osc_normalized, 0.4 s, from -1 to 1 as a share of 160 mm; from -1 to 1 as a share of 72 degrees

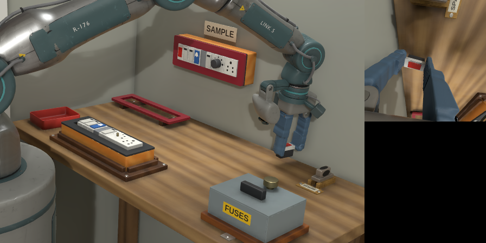R 733 68 47, -4 11 -99, -98 -21 1, 43. Camera -10 -1122 581, 35 88 -33, 93 -35 7

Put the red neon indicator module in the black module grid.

[-0.380, 0.252, 0.129, -0.001, -0.003, -0.344, 0.24]
